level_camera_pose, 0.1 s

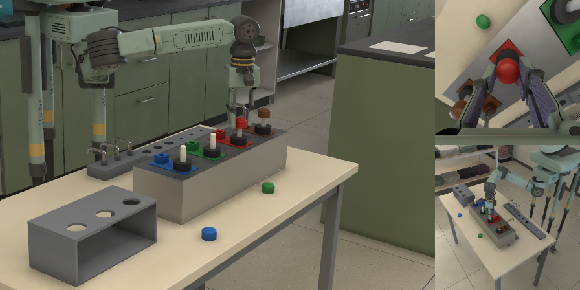R 89 567 1893, 1 100 -1, -98 1 -21, 34. Base. Camera 753, 2 32 95, 100 -5 0
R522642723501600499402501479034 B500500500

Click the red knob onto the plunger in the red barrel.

R522644723500600500402500479000
